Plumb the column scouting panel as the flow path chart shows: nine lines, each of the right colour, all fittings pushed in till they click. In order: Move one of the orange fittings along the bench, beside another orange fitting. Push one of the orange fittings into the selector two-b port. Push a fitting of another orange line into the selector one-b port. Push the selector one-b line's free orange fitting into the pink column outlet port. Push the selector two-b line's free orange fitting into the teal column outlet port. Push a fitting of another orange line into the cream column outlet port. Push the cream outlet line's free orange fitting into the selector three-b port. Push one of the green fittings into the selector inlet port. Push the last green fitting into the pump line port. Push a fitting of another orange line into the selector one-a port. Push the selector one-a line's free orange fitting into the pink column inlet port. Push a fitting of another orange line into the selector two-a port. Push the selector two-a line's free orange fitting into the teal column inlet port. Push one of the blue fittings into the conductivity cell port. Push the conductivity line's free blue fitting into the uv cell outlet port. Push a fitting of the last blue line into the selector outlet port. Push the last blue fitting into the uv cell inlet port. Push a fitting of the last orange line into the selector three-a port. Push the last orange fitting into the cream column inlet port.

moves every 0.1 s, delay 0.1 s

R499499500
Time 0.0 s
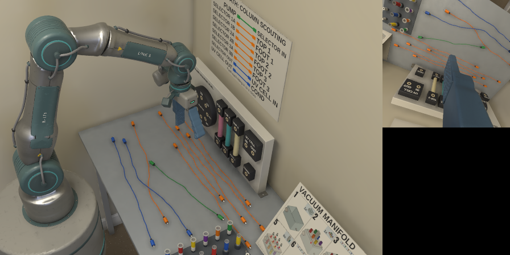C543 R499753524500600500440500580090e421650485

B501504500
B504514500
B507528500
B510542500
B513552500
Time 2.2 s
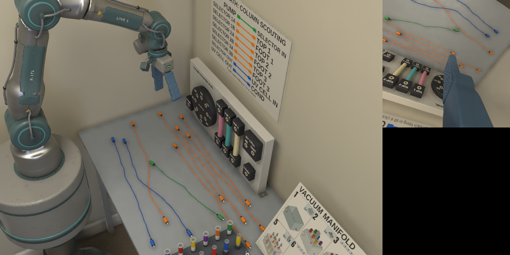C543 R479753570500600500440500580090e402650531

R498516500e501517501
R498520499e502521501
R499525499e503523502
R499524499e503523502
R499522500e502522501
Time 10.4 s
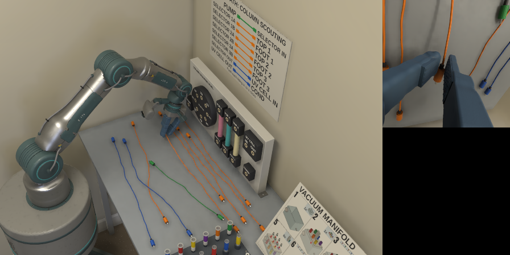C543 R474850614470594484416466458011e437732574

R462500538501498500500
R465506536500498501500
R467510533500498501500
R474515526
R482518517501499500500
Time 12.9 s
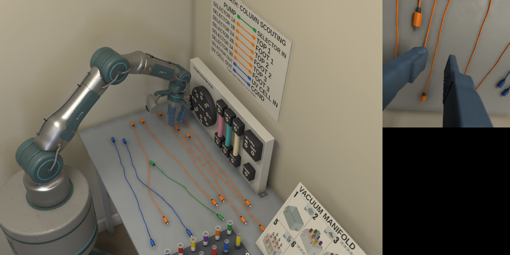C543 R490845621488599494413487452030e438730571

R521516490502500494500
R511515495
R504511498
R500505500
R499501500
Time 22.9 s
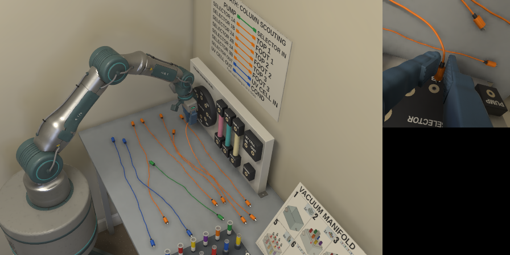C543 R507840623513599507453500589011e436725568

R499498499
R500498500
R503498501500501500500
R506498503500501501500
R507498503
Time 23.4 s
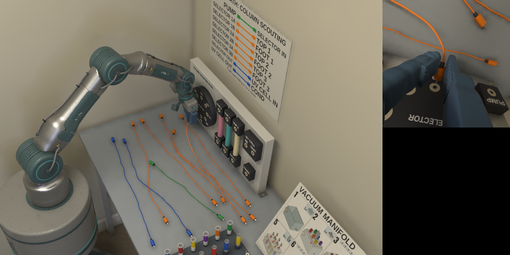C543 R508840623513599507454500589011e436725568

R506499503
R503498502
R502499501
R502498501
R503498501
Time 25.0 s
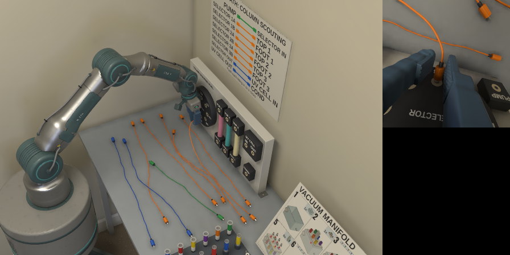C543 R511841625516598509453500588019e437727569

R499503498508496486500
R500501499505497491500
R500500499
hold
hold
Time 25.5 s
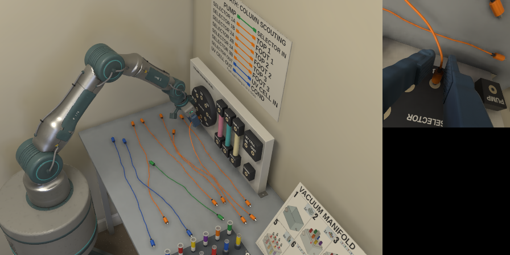C543 R511842625534592520448500586019e433721566

R499498498500499500496
R500498498500498500481
hold
hold
hold
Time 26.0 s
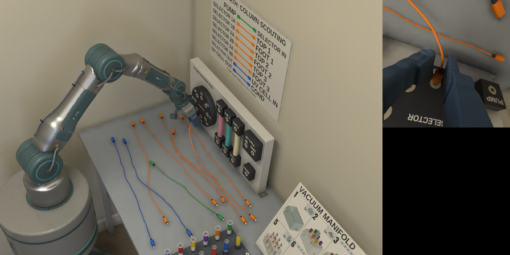C543 R511842625533592521447500585018e433721566

hold
hold
R499498499500500501500
R499497499498501504500
R499496499496502507500
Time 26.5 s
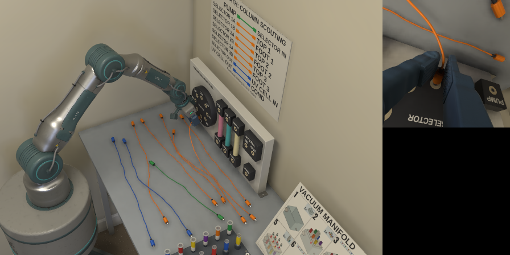C543 R511842625533592520447500585012e434721566

R500496499495503507500
R501496500496502506500
R503497501498501504500
R504498502499501502500
R506498502499500501500
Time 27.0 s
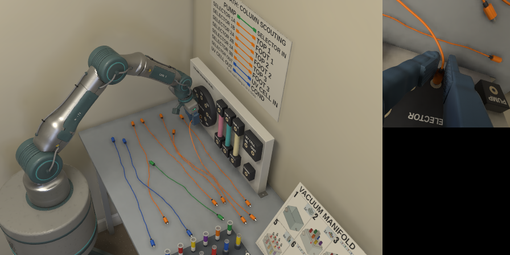C543 R511841625522597513450500586012e436725568

R507498502499500501500
R508498503500500501500
R508497503500500501500
R506497502499500501500
R506497502500500501500
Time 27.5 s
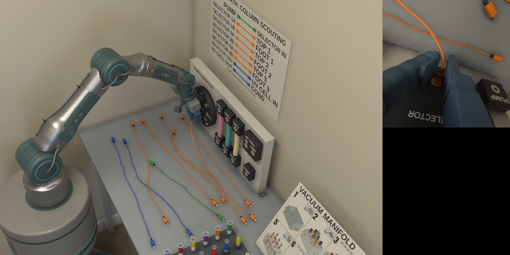C543 R512841625519598511450500587012e438727568

R504497501
R502497499
R501497499
hold
hold
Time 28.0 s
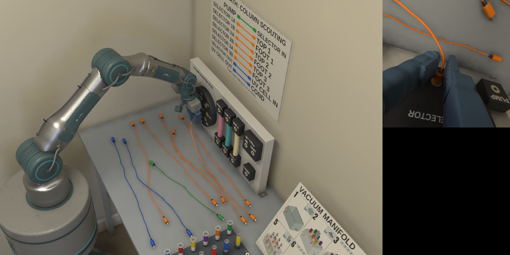C543 R512841625517598510450499586012e438727568

R499498499500500500500
hold
hold
hold
R499498499500500500510
R499498499500500500507
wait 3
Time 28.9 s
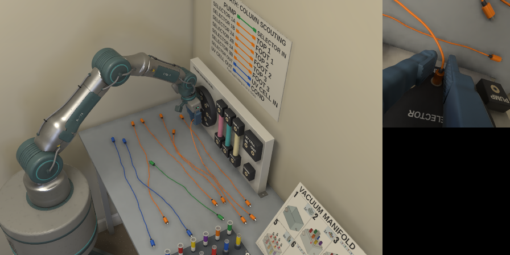C543 R511841625517598510450499586019e438727568

hold
R498497498500500499500
R495494497
R490491494500500499500
R486489492
R483488491
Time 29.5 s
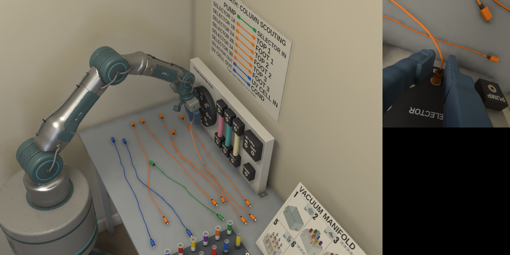C543 R510839624518598510450500586019e436724567

R484489491500497501500
R484491493499493502500
R484494495497488503500
R483496499496484504511
R483501502495482505500
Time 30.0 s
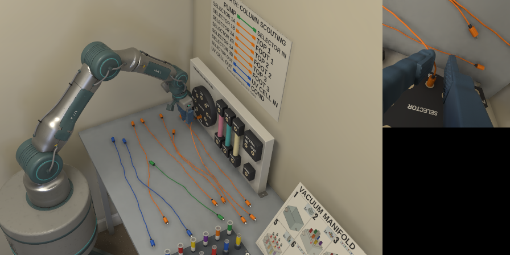C543 R500834621514599510439501579019e430718564

R484504505496482505500
R484507506497482505500
R485508505497482505500
R486509504498482505500
R487510504498482506500
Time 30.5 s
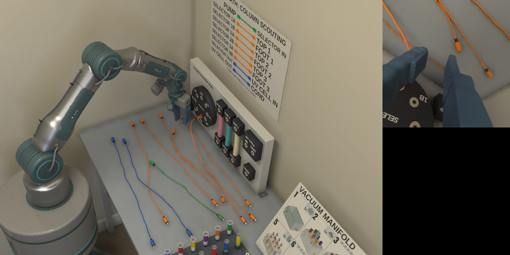C543 R493837623503600506418499557030e431720567

R488511503499481506500
R488512502499481506500
R489513501499482506500
R491514501500483505500
R493515501501485505500
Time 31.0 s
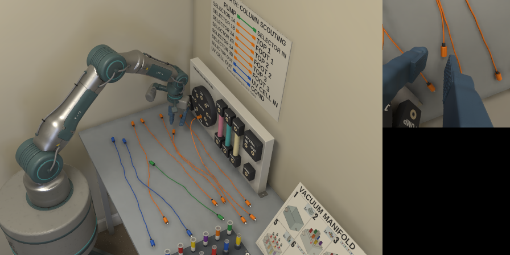C543 R487844625491600503404491525030e434726571

R494514500501488504500
R496513499500493502500
R498509499
R499503500500500500500
hold
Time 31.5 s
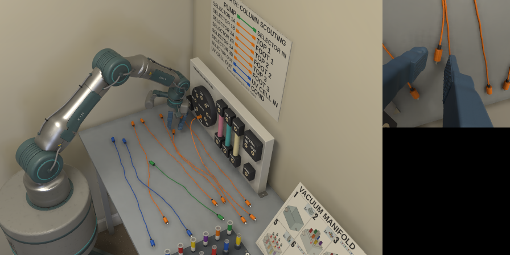C543 R484852626485599501401485507030e437731574

R499498499
hold
R500501497500500502488
R501506492501499507500
R501510488501499511500
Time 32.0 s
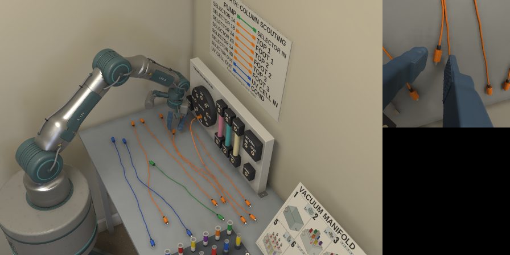C543 R484852626484599501402484508030e437732574

R501512488501499512500
R500511491501500509500
R498511495500500504500
R497509498500500501496
R498506500
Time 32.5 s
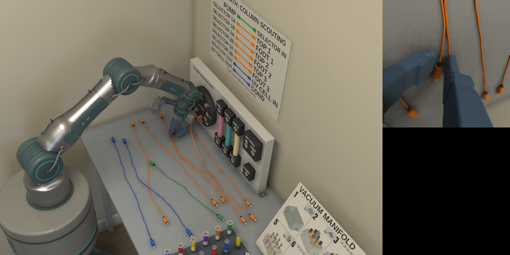C543 R485859621468595502405468506018e445740573

R499503499
hold
R499503500500500500495
hold
R499504499
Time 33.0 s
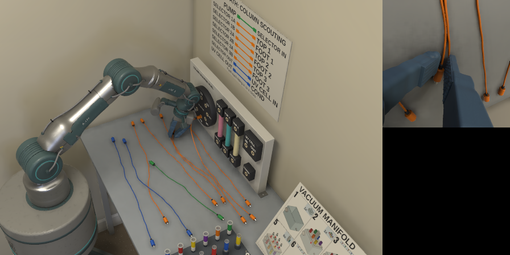C543 R484859621468595502406468506009e445741573

R499504499500500499500
hold
hold
hold
R499499500
hold
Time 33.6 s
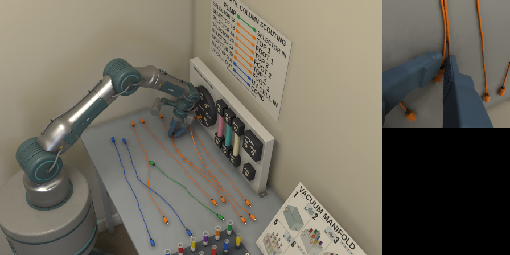C543 R484859621468595502405468506009e445741573

hold
R499499499
hold
hold
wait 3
R499499499500500500510
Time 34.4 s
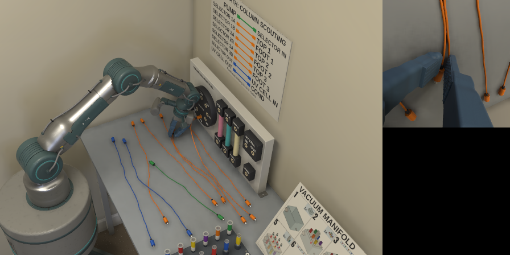C543 R485859621469595502405469506009e445741573

hold
hold
hold
R500498500
R500497499
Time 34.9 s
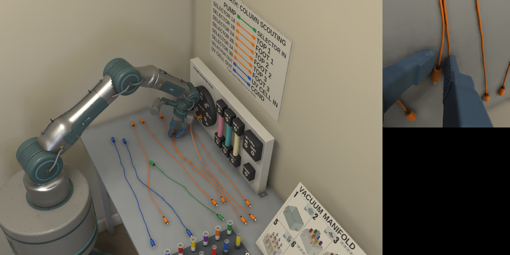C543 R484859621468595502405468506019e445741573

R501493499500500500511
R502486499
R503482499
R502481499
R501485499
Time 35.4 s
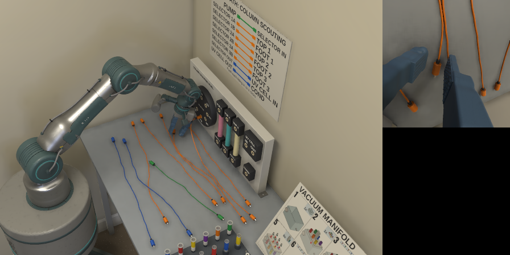C543 R486854621468595502405468506030e444739572

R501492499
R500497499
hold
hold
R498505508500499494487
R497511517500497489500
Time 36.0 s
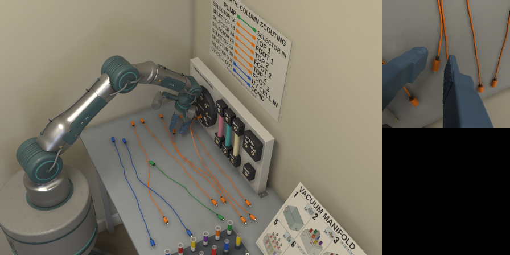C543 R486851621469595502405469506030e443737572

R496513520500497488500
R497513515500498490500
R498511507500499494500
R499509502
R499507499
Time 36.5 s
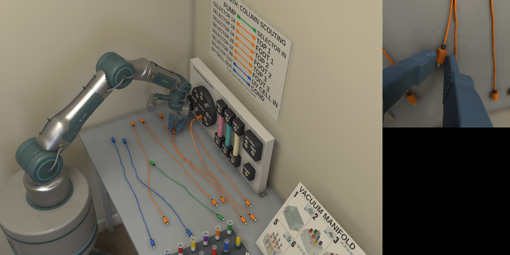C543 R485858629485599500401485502017e439737577

R499504499
R495501499
R491500499
R487500499
R487500499500500501500
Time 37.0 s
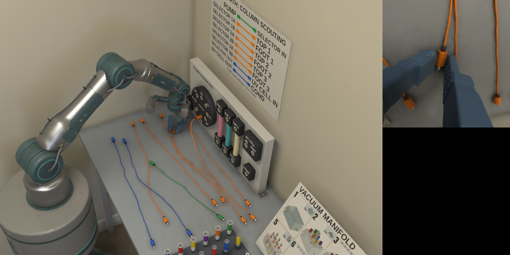C543 R484860629485599501401485502017e439737578

R491500499500500506500
R496500498500500511500
R499500492500500509500
R499500486
R499500481
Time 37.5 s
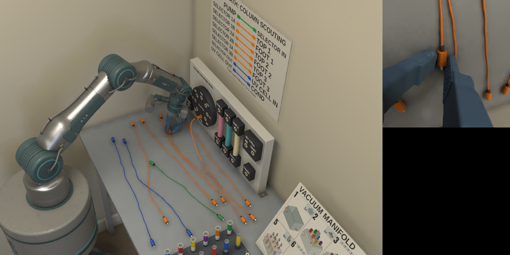C543 R480860628475597501403475502017e441739577

R499500481500500501500
R500501487500504504500
R500501495500507507500
R499501498500505506500
hold
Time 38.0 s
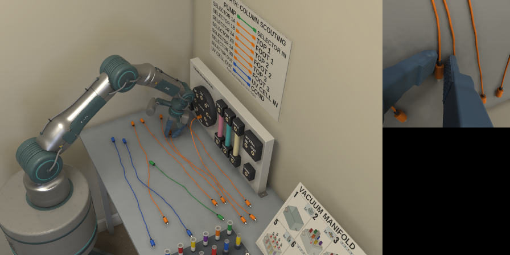C543 R480860622469595503405469507016e443738574

R498502498500500501497
hold
hold
hold
hold
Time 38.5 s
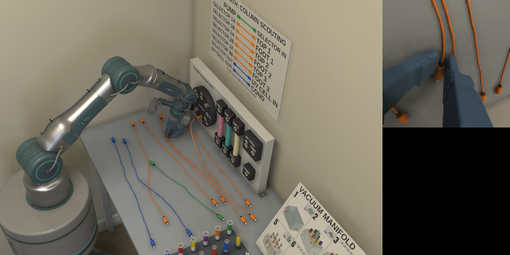C543 R480860622467594503406467508013e444739573

hold
R499501499500500500496
hold
R499501499500500500497
R499501499500500500497
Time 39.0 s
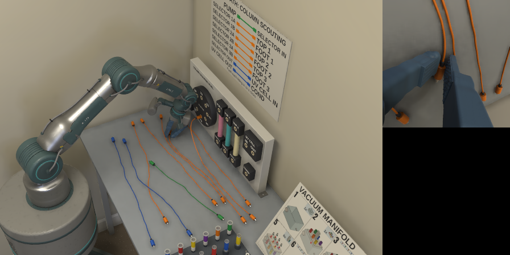C543 R480860622466594503406466508011e444740574

hold
R499501499500500499500
hold
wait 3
R498496499500500500494
R498491500500501500494
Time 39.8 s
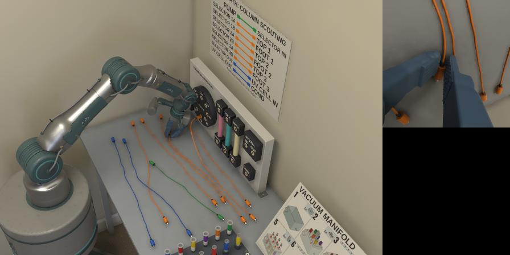C543 R480860622467594503406467508011e444740574

R499486503498502498494
R499485504496504496500
R499486506493507494500
R499487506490509492500
R499488507488511491500
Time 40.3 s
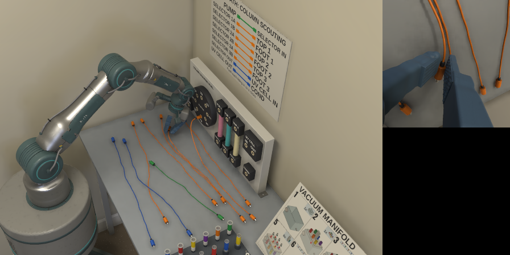C543 R480855623472596499405472516011e440736574

R500488506488511490500
R501488506489511490500
R502487505490511490500
R503487503490511489500
R505486502491511488500
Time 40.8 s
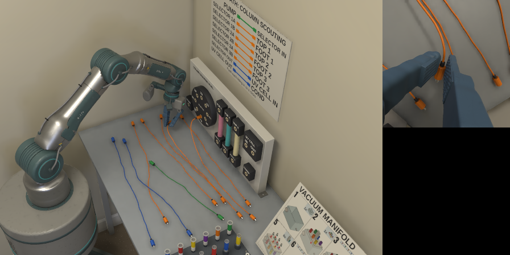C543 R480849627487598483408494540011e434734580

R507486500491512488500
R509487498491512488500
R510488497492511488500
R510488497492510487500
R511488496492510486500
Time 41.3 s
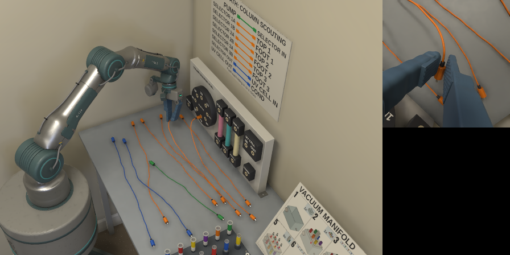C543 R485842627504594467422524558011e429735585

R511490496493511486500
R512490497494511486500
R513491497494510486500
R513492499494509485500
R513493500494509485500
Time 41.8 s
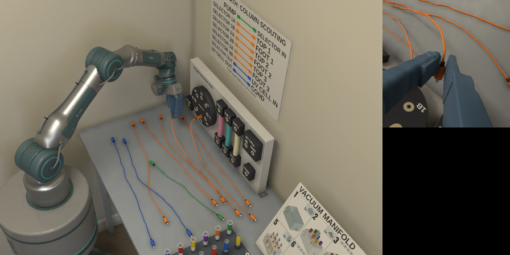C543 R492837626519586452445550567011e428740589

R513494502495508486500
R514496502496507488500
R514497504497504492500
R514498505
R513498505500500499500
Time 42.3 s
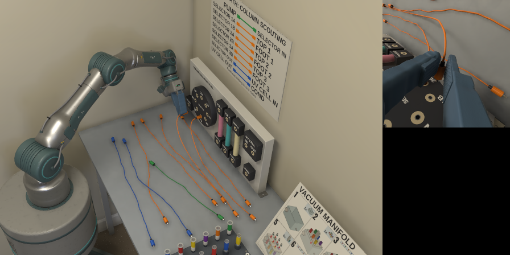C543 R499835628529577443464564568011e429750594

R511498503
R506499501
hold
hold
hold
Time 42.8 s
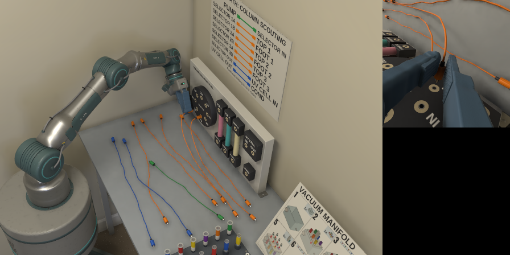C543 R503835630530577443465564568011e431753595

hold
hold
R500499498
R501498498
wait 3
R502499500
R505500501
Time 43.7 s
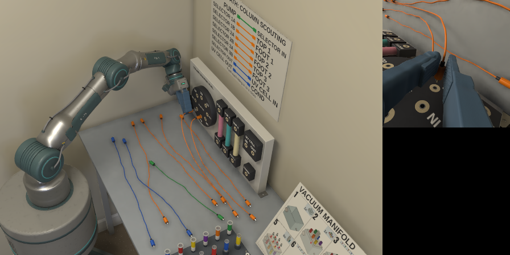C543 R504835630530577443465564568011e431753595

R506500502500501500500
R506498502
R505498501
R503498500
R502499500
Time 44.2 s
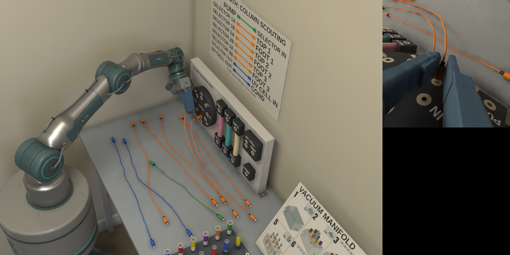C543 R507835632529577443465564568011e433759596

R503499501
R504499501
R504499501
R505499501500499500500
R505499501
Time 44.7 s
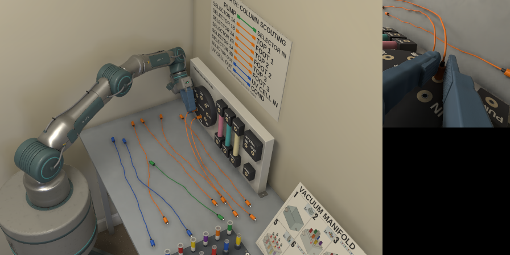C543 R508835632529576442465564568011e434763596

R505499502
R505499502
hold
hold
R503499501
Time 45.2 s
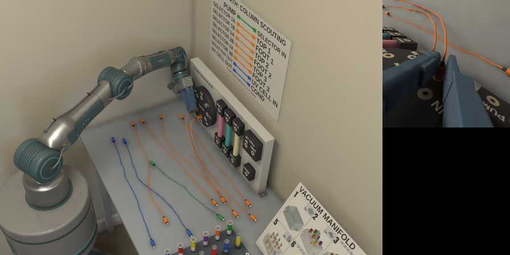C543 R509835633528576442465565568011e434766597

R501499499
hold
hold
hold
R499498498500500500500
hold
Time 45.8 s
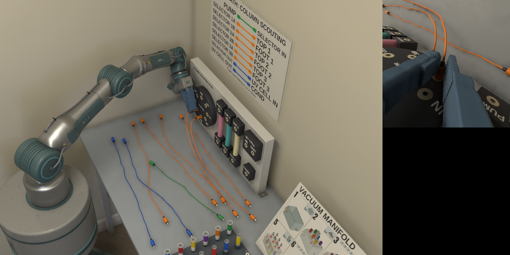C543 R509835633529576442465565568011e434764596

hold
hold
R500498498500500500510
R500498498500500500508
hold
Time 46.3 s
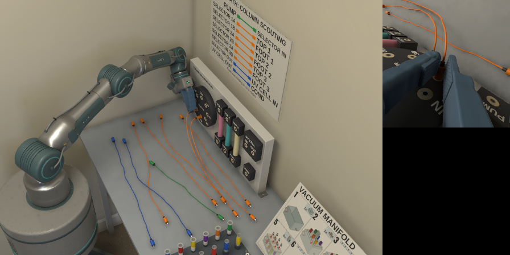C543 R509835633529576442465565568012e434764596

hold
R497498497
R492498496501500500500
R484498492
R475496486
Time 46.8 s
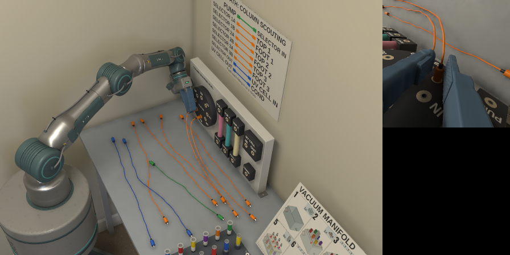C543 R507835632529577443465564568019e433761596

R473494477502501499511
R480494465505504496500
R488497457508507495500
R494499455511510494500
R497499456512512493500
